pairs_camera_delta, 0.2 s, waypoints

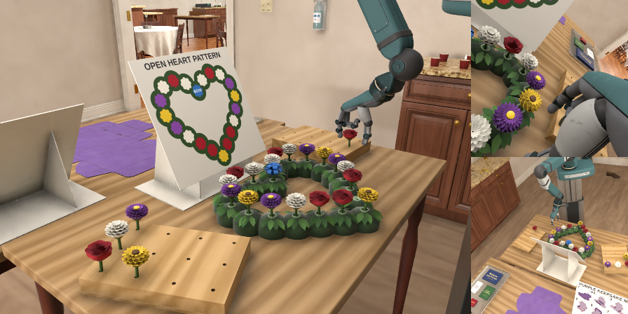R 319 -55 1099, 0 93 38, -64 -29 71, 42, tips 15 8 124, 15 86 126, 6 43 74. Camera 506, -1 -93 -38

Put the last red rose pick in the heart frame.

position x=+14 y=-19 z=+47 rotation rx=+0.1 ry=+7.1 rz=+2.4 grip=+1 thumb thumb_x=+0 thumb_y=+0 thumb_z=+0 index index_x=+0 index_y=+1 index_z=+0 middle middle_x=+0 middle_y=+0 middle_z=-1
